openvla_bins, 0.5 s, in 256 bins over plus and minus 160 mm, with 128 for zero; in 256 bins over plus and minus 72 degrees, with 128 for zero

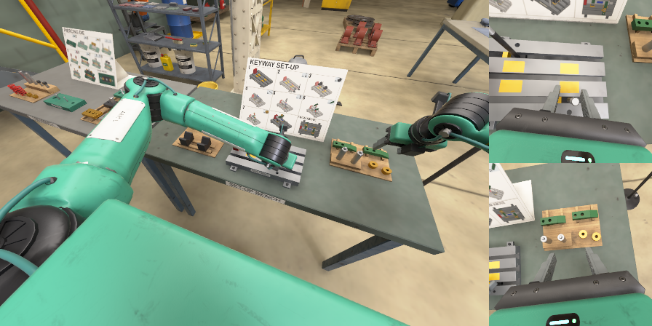R 456 -47 536, 14 20 97, 96 22 -19, 60. L 138 -7 652, 28 13 95, 87 38 -31, 40. Base. Camera 560, 0 -63 -78

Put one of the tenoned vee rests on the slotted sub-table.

128 128 128 128 128 128 138 122 125 108 128 128 128 94 128 128 128
